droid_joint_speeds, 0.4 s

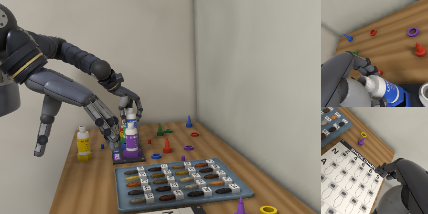R joints 88 93 -84 136 -104 60 -150, 405 -315 238, 0 0 -100, 96 30 0, 96, tips 15 -12 123, 21 106 124, 4 106 125, -13 107 122, -28 104 102. L joints 36 89 -58 134 36 -75 95, 401 406 124, 0 0 -100, -78 -63 0, 34, tips 15 -20 124, 24 -69 125, 6 -69 125, -10 -42 56, -22 -41 51. Torso joints 764. Base. Camera 573 -849 395, -5 98 -18, 100 4 -5

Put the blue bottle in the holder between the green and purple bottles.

[0.00, 0.01, 0.00, 0.01, 0.00, 0.00, 0.00, 0.00, 0.000, 0.000, 0.000, 0.000, 0.000, 0.000, 0.000, 0.000, 0.000, 0.000, 0.000, 0.000, 0.000, 0.000, 0.000, -0.01, 0.04, -0.02, 0.03, -0.02, 0.02, 0.03, 0.80, 0.000, 0.000, 0.000, 0.000, 0.000, 0.000, 0.000, 0.000, 0.000, 0.000, 0.000, 0.000, 0.000, 0.000, 0.000, 0.000, 0.000, 0.000, 0.000]
